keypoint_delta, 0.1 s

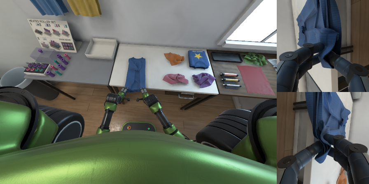R 35 761 356, -26 47 84, -14 -88 45, 0, tips 0 -7 146, 12 9 148, -12 8 148. L -108 763 364, 34 48 81, -19 88 -44, 0, tips 0 7 146, 12 -6 147, -12 -7 147. Base. Head 3 66. Camera 1600, 0 91 41, 100 0 0

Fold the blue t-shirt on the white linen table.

R497486496505524484504526488t500514493i500486494m500488494 L501486496495524484496526488t500474484i500521489m500521489
